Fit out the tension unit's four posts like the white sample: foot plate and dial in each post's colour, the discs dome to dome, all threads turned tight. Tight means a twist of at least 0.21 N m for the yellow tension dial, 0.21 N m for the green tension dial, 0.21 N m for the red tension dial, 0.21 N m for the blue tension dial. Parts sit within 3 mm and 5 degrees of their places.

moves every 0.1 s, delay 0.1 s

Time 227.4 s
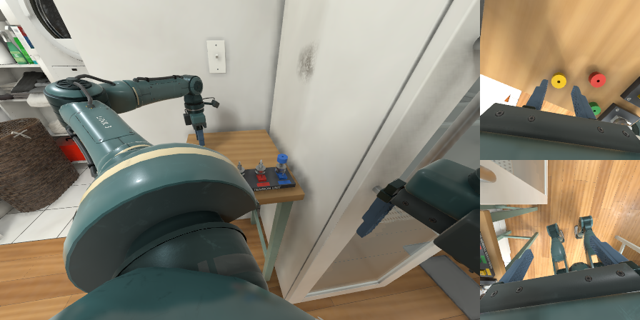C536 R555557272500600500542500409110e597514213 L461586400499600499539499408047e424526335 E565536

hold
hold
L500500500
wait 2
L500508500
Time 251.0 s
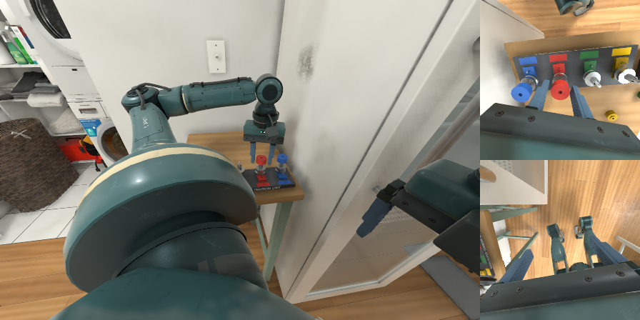C536 R555557272501600500542500409110e597514213 L519579357500600500400500508042e444533353 E565536

L500500500500442500500
L500500500500443501500
L500500500500443501500e501501501
L500500500500443500500
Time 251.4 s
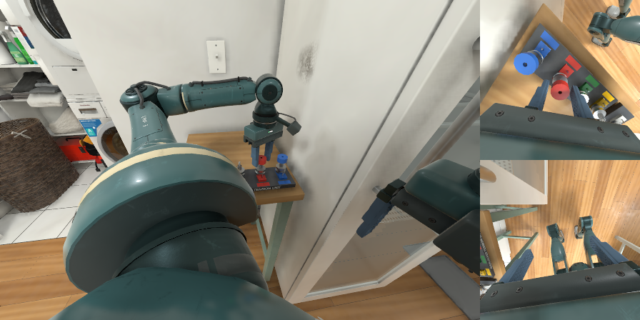C536 R555557272501600500542500409110e597514213 L519579357500600500427500432042e444532353 E565536

L500500500500442500500
L500500500500443500500
L500500500500443500500e499501500
L500500500500442500500
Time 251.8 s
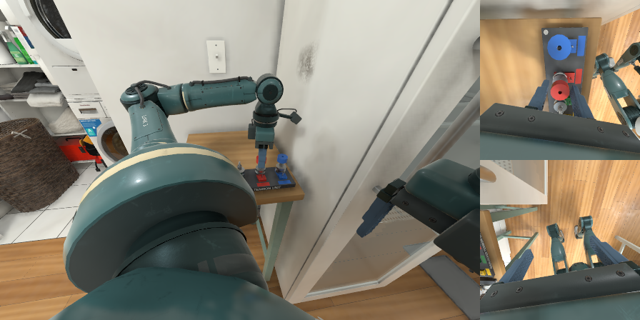C536 R555557272501600500542500409110e597514213 L519579357500600500500500400042e445532353 E565536

L500500500500443500500
L500500500500443500500
L500499500500442500500
L500500500500442500500
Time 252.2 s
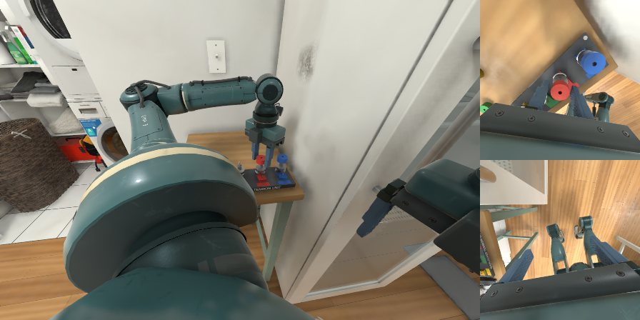C536 R555557272501600500542500409110e597514213 L519579357500600500574500432042e444532353 E565536

L500500500500443500500
L500500500500443500500
L500500500500443500500e500500500
L500500500500443500500
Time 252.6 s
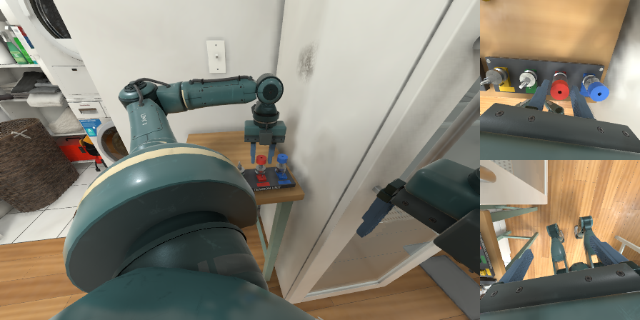C536 R555557272501600500542500409110e597514213 L519579357499600500600501509042e444530353 E565536

L500500500500442500500
L500500500500442500500
L500500500501442500500
L500500500501455500500
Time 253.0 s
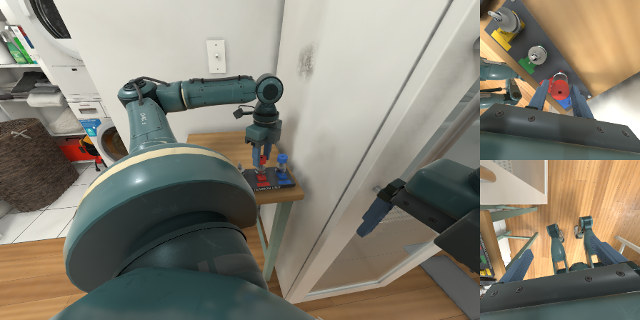C536 R555557272501600500542500409110e597514213 L519579357500600500561501579042e444530353 E565536

L500500500500478500500
L500500500500494500500
hold
hold
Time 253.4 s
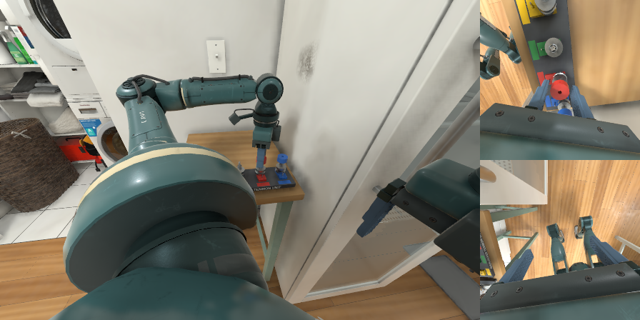C536 R555557272501600500542500409110e597514213 L519579357499600500524500597042e444529353 E565536

L501500500500500500492
hold
L500500500
L499500500500500500492
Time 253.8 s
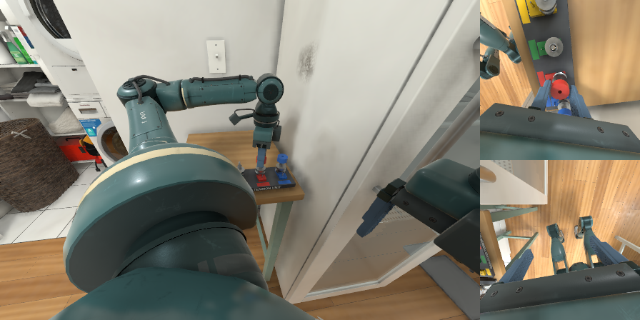C536 R555557272501600500542500409110e597514213 L519579357499600500524500597034e444529353 E565536

hold
hold
L500500500500513500500
L500500500500535500492e500504501
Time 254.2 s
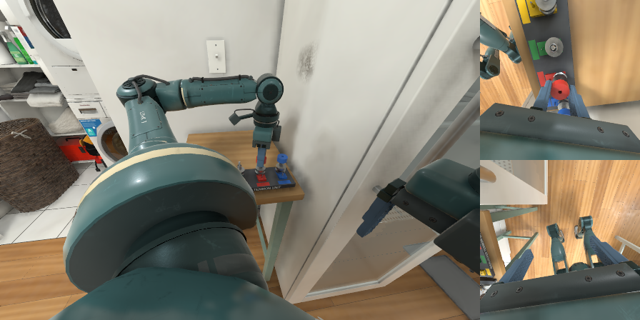C536 R555557272501600500542500409110e597514213 L519579357499600500524500597032e444529353 E565536

L500500501500551500500
L500500501500556500500
L500500501500557500500
L500500501500557500500
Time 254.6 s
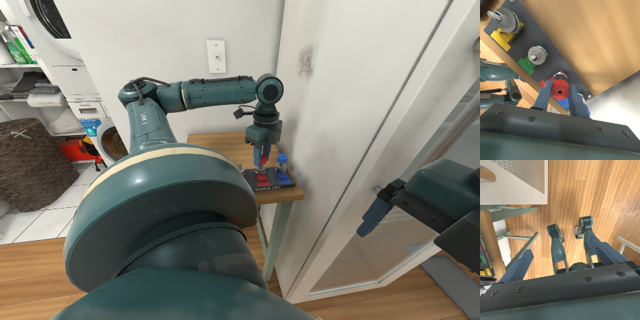C536 R555557272501600500542500409110e597514213 L519579357499600500576500565032e444530353 E565536

L500500501499558500500
L500500501499558500500
L500500501500558500500
L500500501500557500500
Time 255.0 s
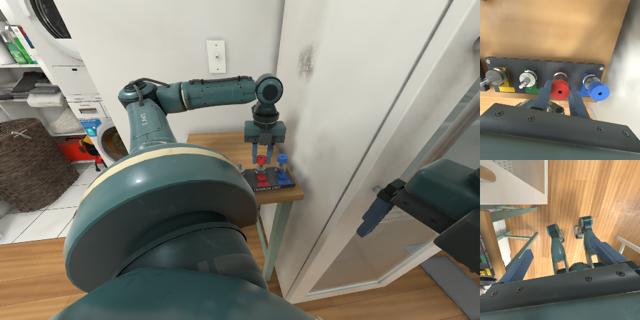C536 R555557272501600500542500409110e597514213 L519579357500600500599500487032e444531353 E565536

L500500501500557500500
L501500501500557500500
L501500501500557500500
L501500501500558500500
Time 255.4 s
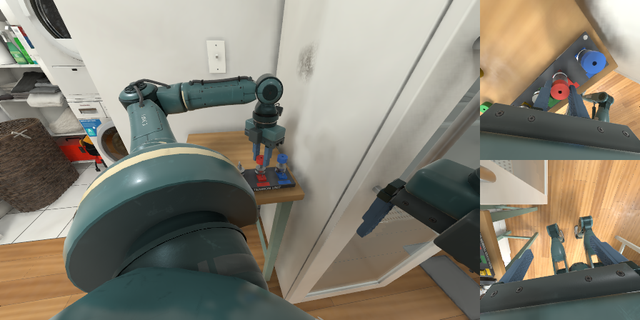C536 R555557272501600500542500409110e597514213 L519579357499600500558500419032e444531353 E565536

L501500501500558500500
L501500501500557500500
L501500500500557500500e500504501
L501500500500558500500
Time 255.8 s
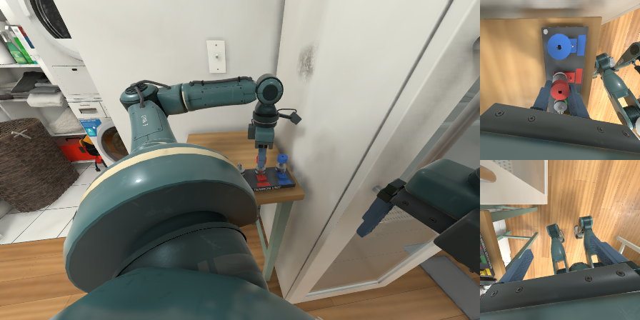C536 R555557272501600500542500409110e597514213 L519579357499600500480500402032e445532353 E565536

L501500500499558500500
L501500500499558500500
L500500500499558500500
L500500500500558500500
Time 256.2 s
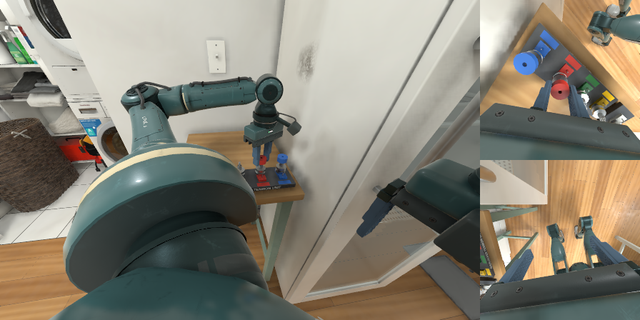C536 R555557272501600500542500409110e597514213 L519579357499600500414500449032e445533353 E565536

L500500500500557500500
L500500500500557500500
L500500500500558500500
L500500500500558500500
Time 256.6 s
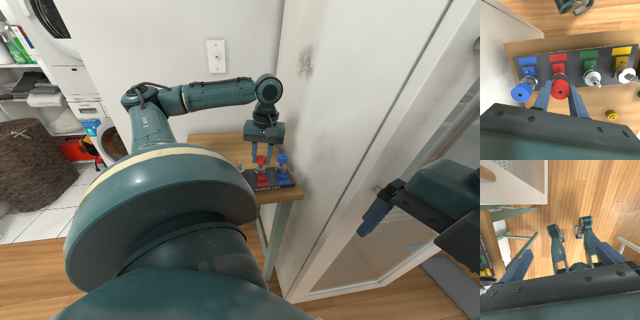C536 R555557272501600500542500409110e597514213 L519579357500600500404500529032e444533353 E565536

L500500500500558500500
L500500500500557500500
L500500500500545500500
L500500500500523500500
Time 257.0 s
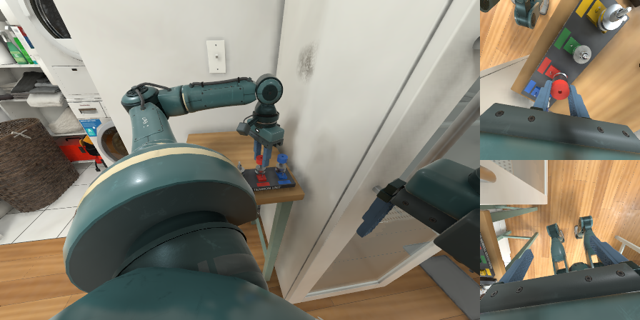C536 R555557272501600500542500409110e597514213 L519579357500600500457500590032e444533354 E565536

hold
hold
L500500500500500500510
hold
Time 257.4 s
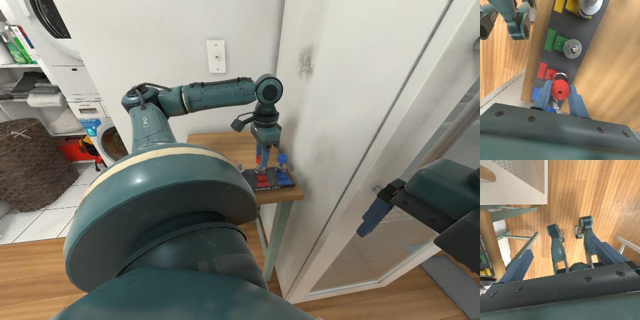C536 R555557272501600500542500409110e597514213 L519579357500600500476500597032e444533354 E565536

hold
hold
L500500500500496500500
L500500500500477500500
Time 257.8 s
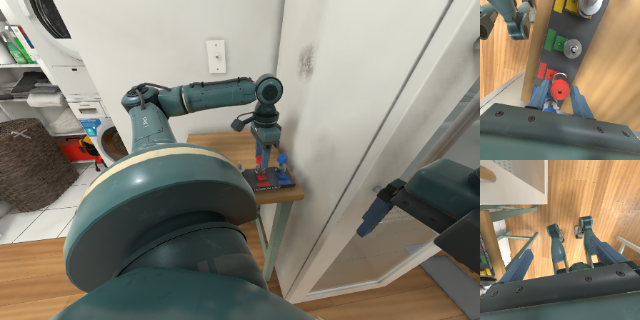C536 R555557272501600500542500409110e597514213 L519579357500600500476500597042e445533354 E565536

L500500500500456500500e501503501
L500500500500445500500
L500500500500443500500
L500501500500442500500
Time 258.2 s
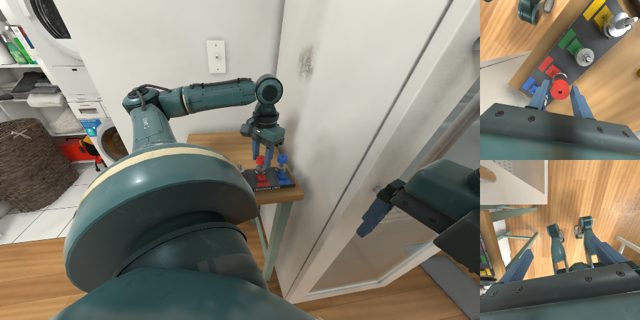C536 R555557272501600500542500409110e597514213 L519579357500600500431500572042e445534354 E565536

L500500500500443500500
L500500500500443500500
L500500500500443500500
L500500500500442500500
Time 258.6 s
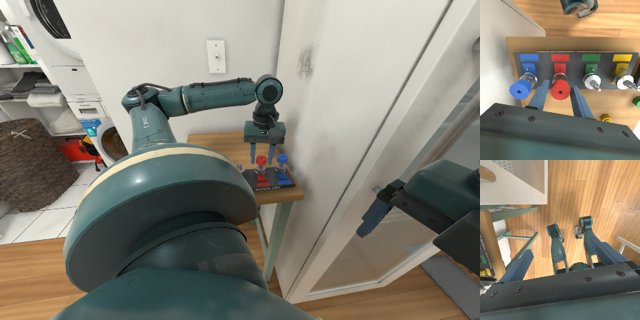C536 R555557272501600500542500409110e597514213 L519579357500600500400500498042e445533354 E565536

L500500500500442500500
L500500500500442500500
L500500500500443500500
L500500500500443500500
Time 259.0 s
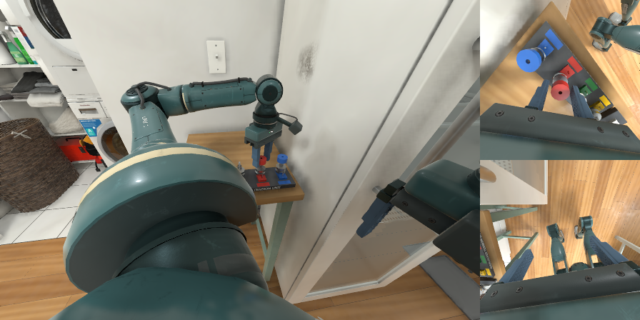C536 R555557272501600500542500409110e597514213 L519579357500600500434500425042e444533353 E565536

L500500500500442500500e500500500
L500500500500443500500
L500500500500443500500
L500500500500443500500
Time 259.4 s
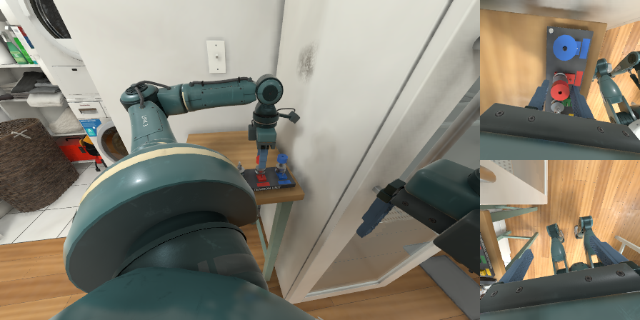C536 R555557272501600500542500409110e597514213 L519579357500600500511500401042e445532353 E565536

L500500500500443500500
L500500500500443500500e499500500
L500500500500442499500
L500500500500442499500
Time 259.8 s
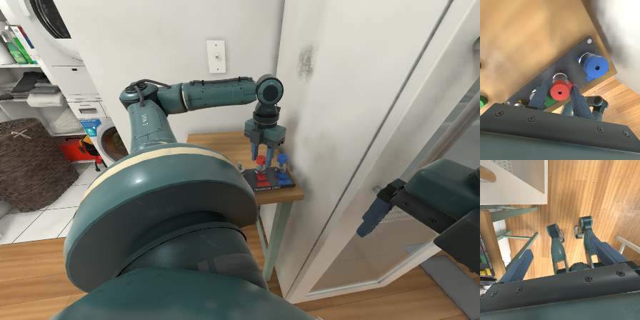C536 R555557272501600500542500409110e597514213 L519579357499600500580501440042e445531353 E565536

L500500500500443500500
L500500500500443500500
L500500500500443500500e500500500
L500500500500442500500
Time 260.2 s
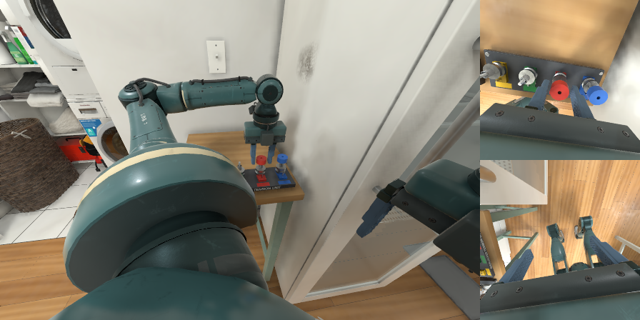C536 R555557272501600500542500409110e597514213 L519579357500600500598500519042e444530353 E565536

L500500500500443500500
L500500500500443500500
L500499500500447500500
L500500500500465500500
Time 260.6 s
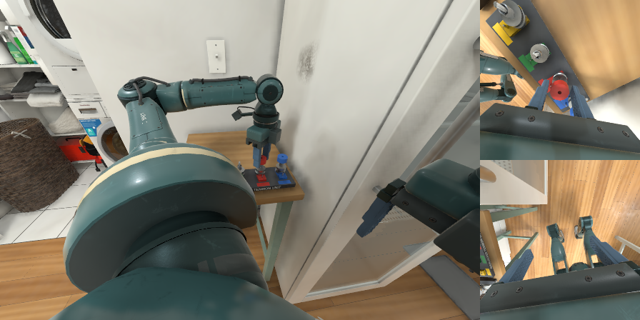C536 R555557272501600500542500409110e597514213 L519579357499600500553500585042e444530353 E565536

hold
L500500500500498500500
hold
L500500500500500499492
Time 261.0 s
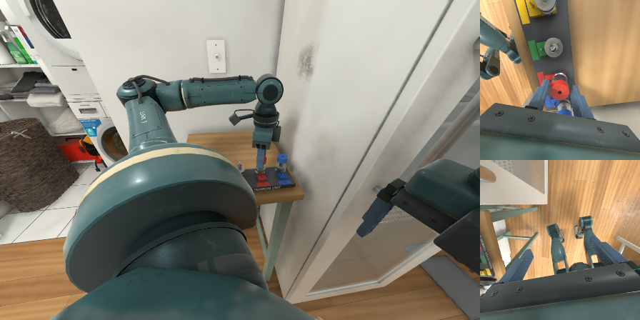C536 R555557272501600500542500409110e597514213 L519579357499600500524500597042e444529353 E565536

hold
L500500500500500500492
L500500500500500501492
hold
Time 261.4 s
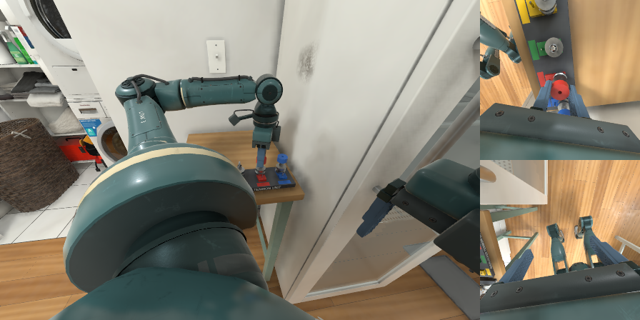C536 R555557272501600500542500409110e597514213 L519579357500600500524500597032e444529352 E565536

hold
L500500500500504500492
L500500500500523500500
L500500500500544500500
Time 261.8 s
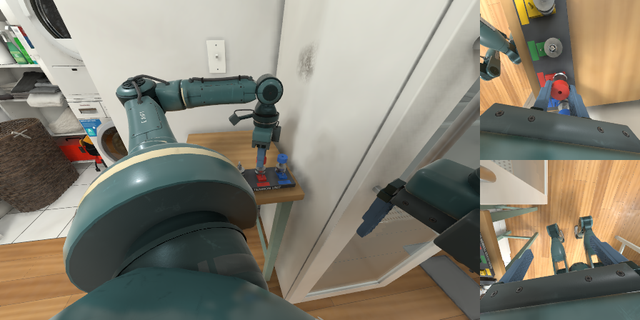C536 R555557272501600500542500409110e597514213 L519579357499600500529500596032e444529353 E565536

L500500500500555500500
L500500500500557500500e500505501
L500500500500558500500
L500500500500558500500
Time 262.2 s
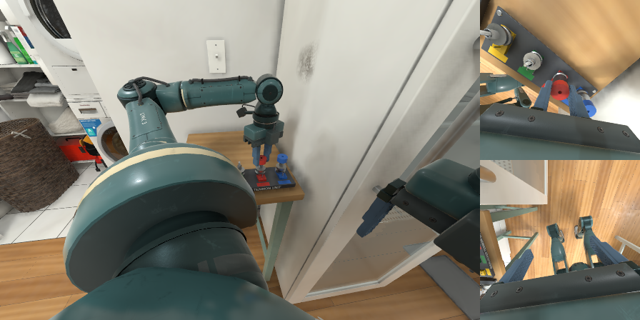C536 R555557272501600500542500409110e597514213 L519579357500600500588500548032e444530353 E565536

L500500500500557500500
L500500500500557500500
L500500500500558500500
L500500500500558500500
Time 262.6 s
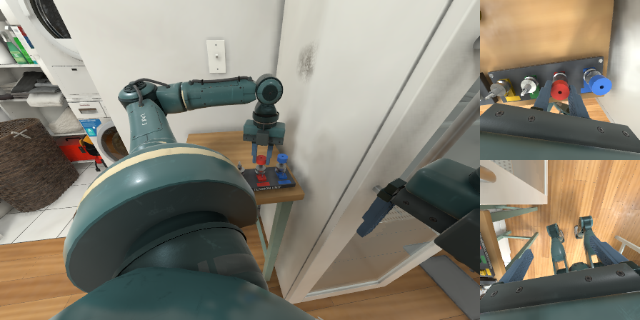C536 R555557272501600500542500409110e597514213 L519579357500600500595500468032e444531353 E565536

L500500500500558500500
L500500500500557500500
L500500500500557500500
L500500500500558500500
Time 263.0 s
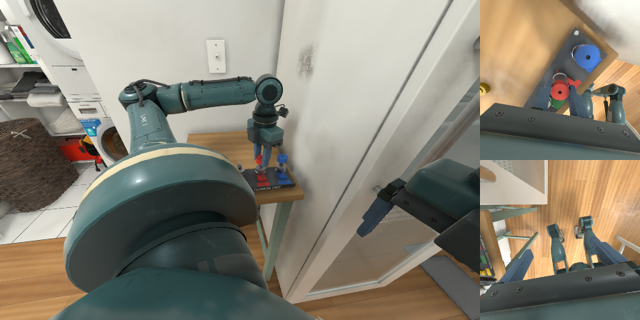C536 R555557272501600500542500409110e597514213 L519579357500600500541500409032e444531353 E565536

L500500500500558500500
L500500500500558500500
L500500500500558500500
L500500500500558500500
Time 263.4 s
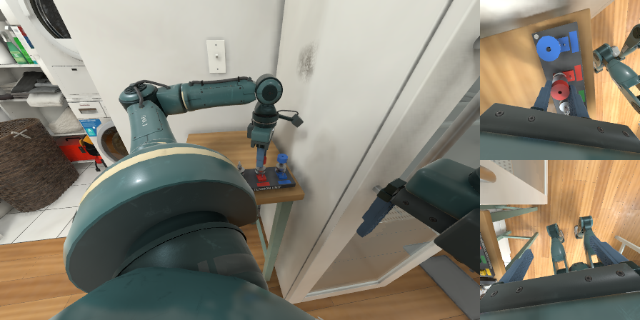C536 R555557272501600500542500409110e597514213 L519579357500600500460500408032e444532353 E565536

L500500501500558500500
L500500501500557500500
L500501501500557500500
L500501501500557500500
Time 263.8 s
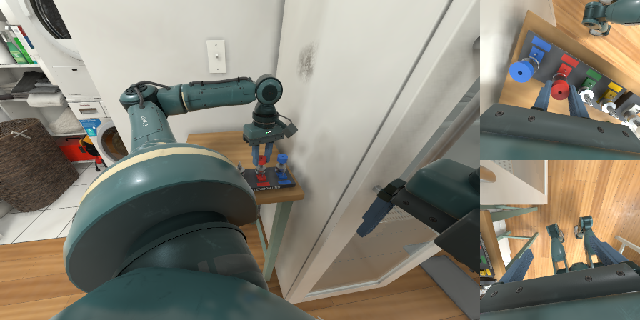C536 R555557272501600500542500409110e597514213 L519579357500600500405500468032e444532353 E565536

L500501501500557500500
L500501501500557500500
L500501501500558500500
L500501501500558500500
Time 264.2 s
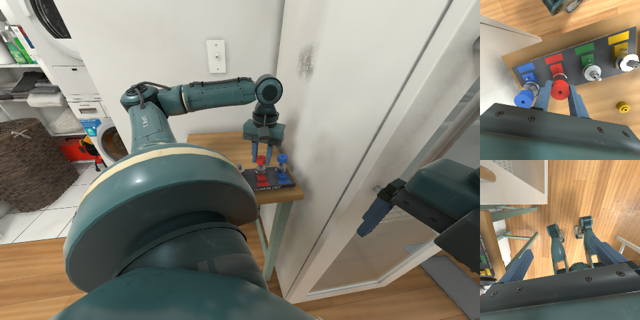C536 R555557272501600500542500409110e597514213 L519579357500600500412500548032e444533353 E565536

L500501501500557500500
L500501501500554500500
L500501501500535500500
hold
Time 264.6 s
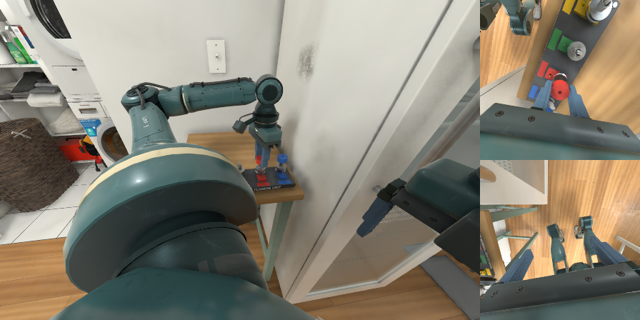C536 R555557272501600500542500409110e597514213 L519579357500600500471500596032e445533354 E565536

hold
hold
L500501500500500500511
hold
